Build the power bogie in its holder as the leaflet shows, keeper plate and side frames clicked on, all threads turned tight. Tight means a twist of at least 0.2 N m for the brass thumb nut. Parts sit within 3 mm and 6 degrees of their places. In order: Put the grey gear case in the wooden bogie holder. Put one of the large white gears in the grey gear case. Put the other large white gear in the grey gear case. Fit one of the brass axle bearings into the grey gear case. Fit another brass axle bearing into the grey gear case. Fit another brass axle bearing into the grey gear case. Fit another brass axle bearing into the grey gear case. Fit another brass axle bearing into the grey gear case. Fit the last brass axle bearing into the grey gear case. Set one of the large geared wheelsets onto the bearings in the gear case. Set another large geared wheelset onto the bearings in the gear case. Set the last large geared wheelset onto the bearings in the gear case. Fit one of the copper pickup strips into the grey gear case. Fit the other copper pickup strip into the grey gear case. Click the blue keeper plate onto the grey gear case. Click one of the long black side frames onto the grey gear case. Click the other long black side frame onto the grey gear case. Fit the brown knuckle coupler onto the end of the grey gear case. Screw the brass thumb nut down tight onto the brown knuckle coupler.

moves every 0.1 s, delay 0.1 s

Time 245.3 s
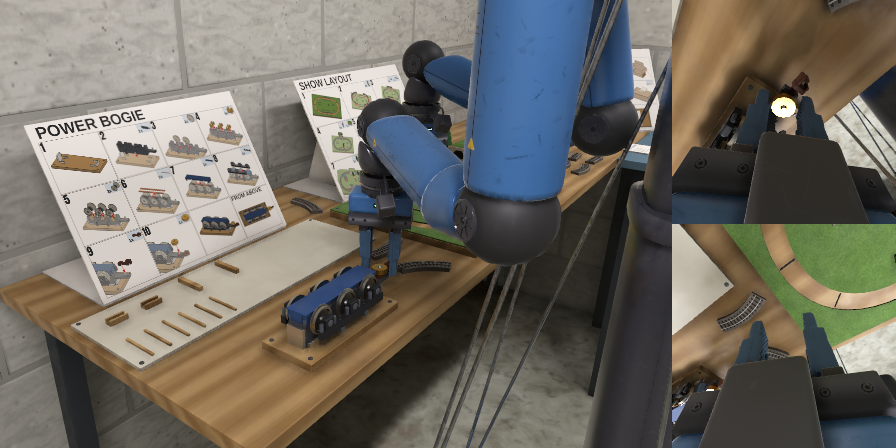C521 R543586519500600500589500546040e605545471 L521602461500600500598500479032e544548384

L500499500
hold
hold
L500499500500503500500
L500499500500509500500
L500499500500515500500
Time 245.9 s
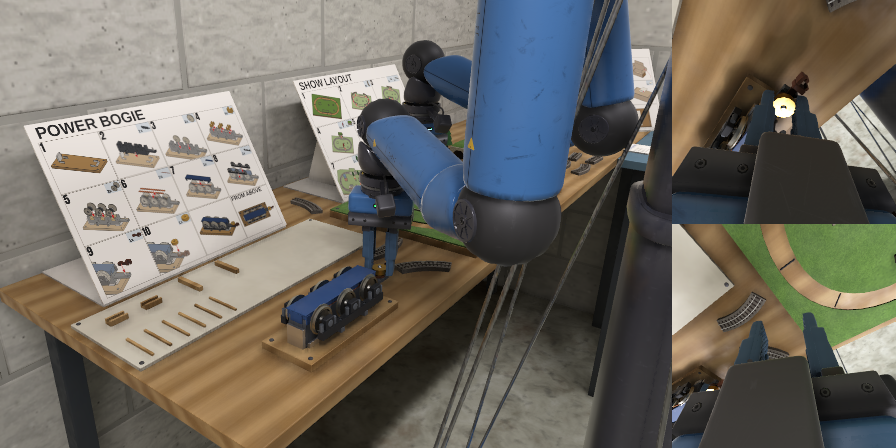C521 R543586519500600500589500546040e605545471 L521602461500600500597500477022e544548384

L500499500500519500500
L500499500500521500500
L500499500500521500500
L500499500500521500500
L500499500500521500500
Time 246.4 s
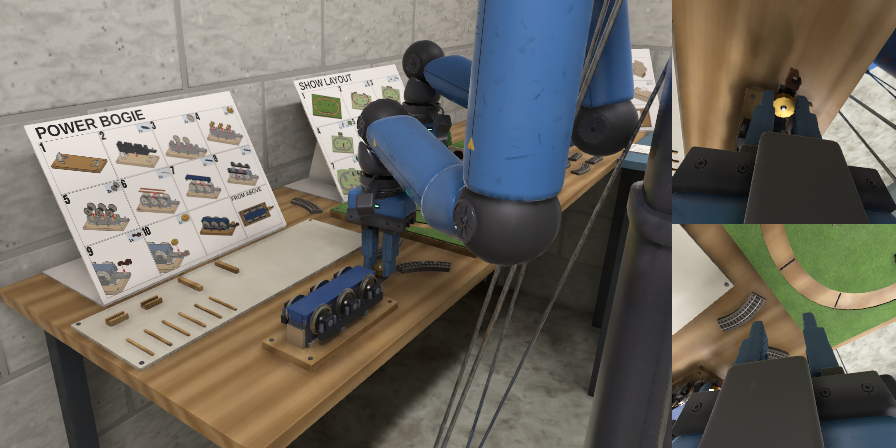C521 R543586519500600500589500546040e605545471 L521602461500600500584500445022e544548384

L500499500500517500500
L500499500500512500500
L500499500500509500500
L500499500500508500500
L500500500500498500500
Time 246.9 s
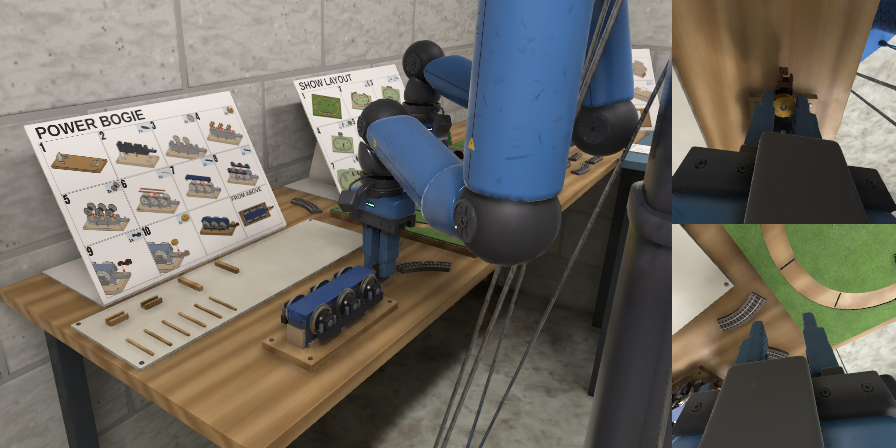C521 R543586519500600500589500546040e605545471 L521602460500600499566500425022e544548384

hold
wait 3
L500500500500499500512
hold
hold
hold
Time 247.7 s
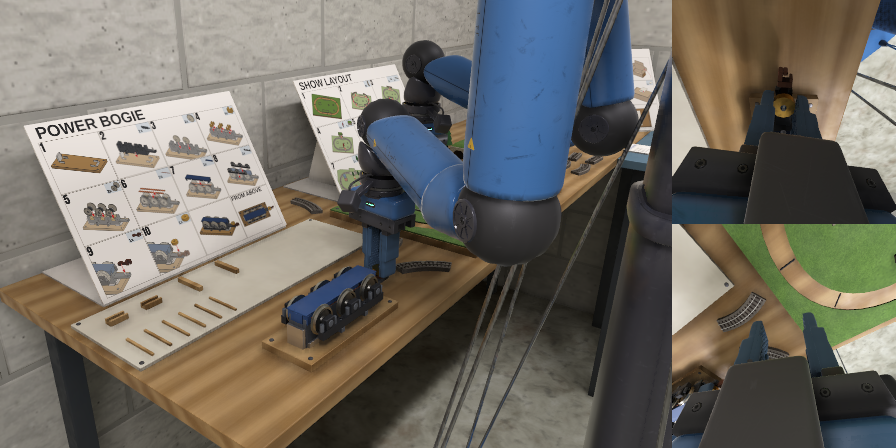C521 R543586519500600500589500546040e605545471 L521602461500600500567500426022e544548384

hold
hold
L500495500
L500483499
L501476499
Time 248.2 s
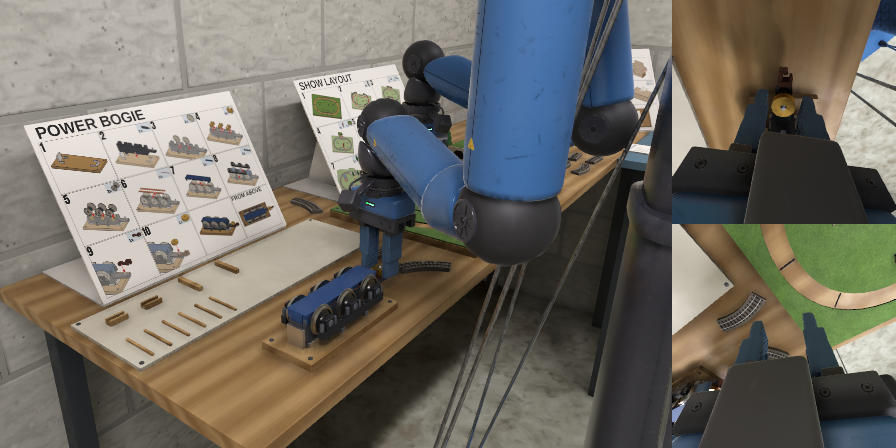C521 R543586519500600500589500546040e605545471 L521600461500600500568500426034e544548385

L501482497
L503491494500500500526
L505496489
L507498484
L509498477
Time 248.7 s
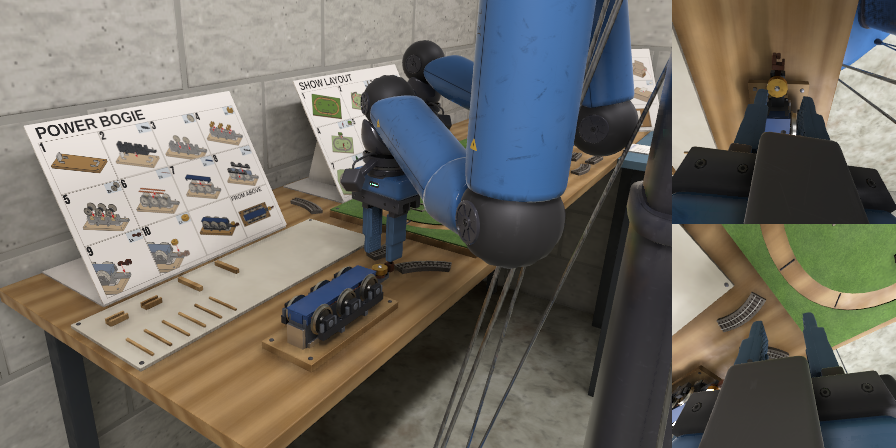C521 R543586519500600500589500546040e605545471 L523593457500600500568500426041e545548380

L512495473
L513492470
L514490468
L513489469
L511489473
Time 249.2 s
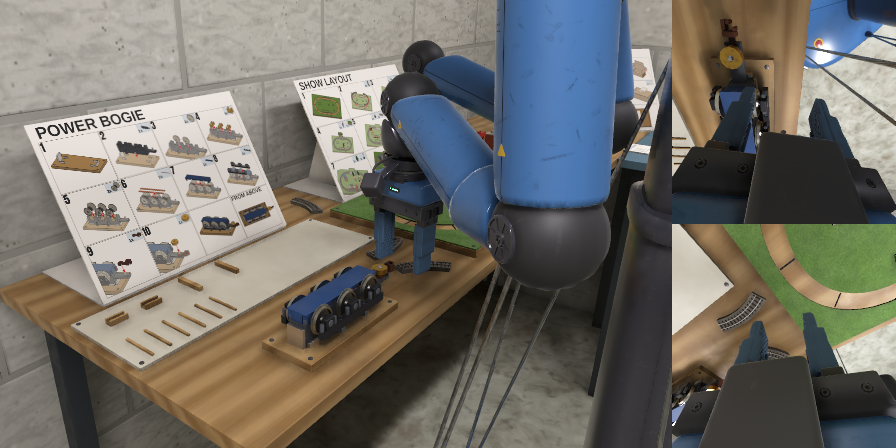C521 R543586519500600500589500546040e605545471 L529589441500600500568500426060e549545363

L509490479
L507490484
L505489489
L503491494
L501495498
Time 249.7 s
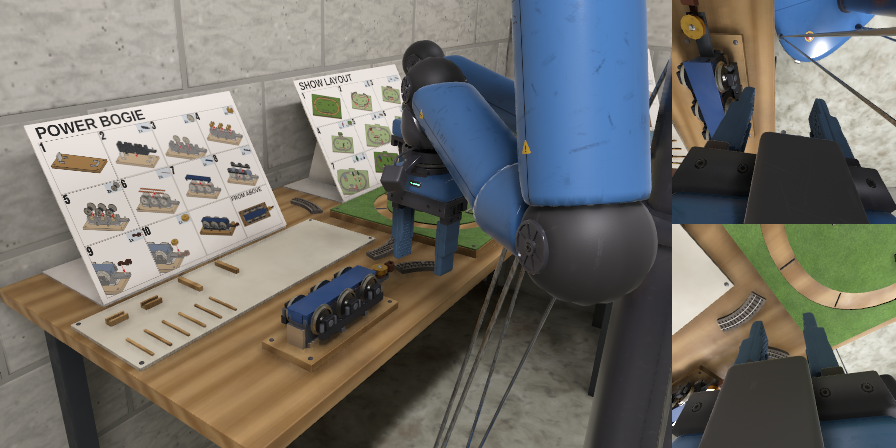C521 R543586519500600500589500546040e605545471 L533584432500600500568500426060e550542356

hold
L500500500
hold
hold
hold
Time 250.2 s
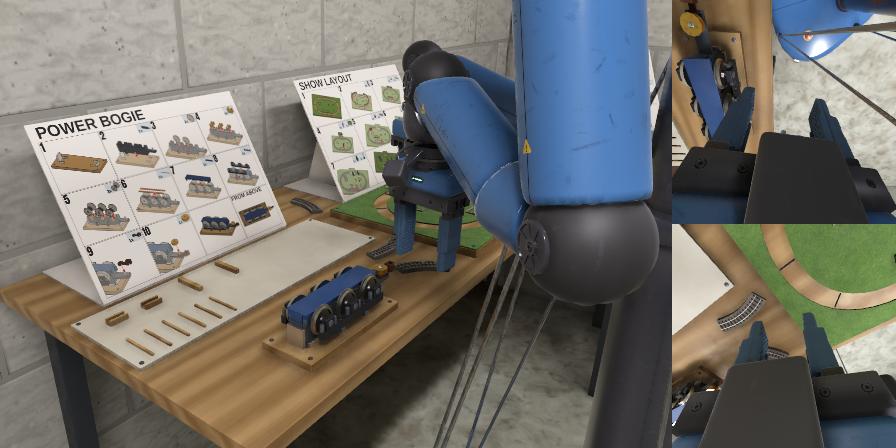C521 R543586519500600500589500546040e605545471 L533583431500600500568500426060e550542355

hold
hold
hold
hold
hold
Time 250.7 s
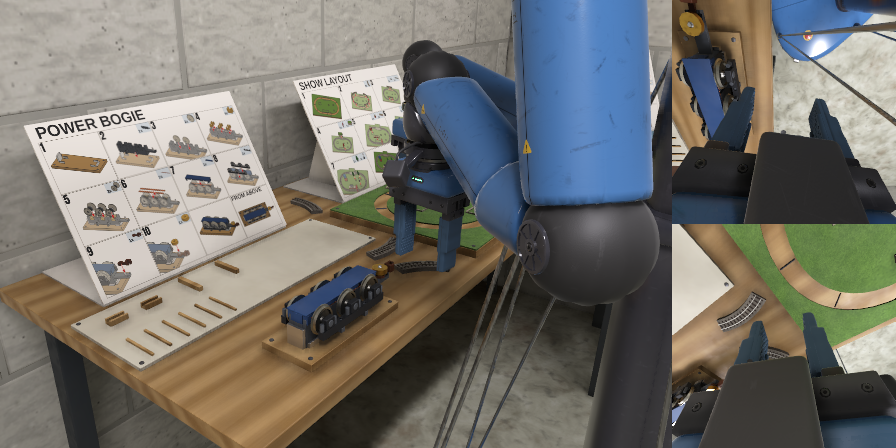C521 R543586519500600500589500546040e605545471 L533583431500600500568500426060e550542355

done
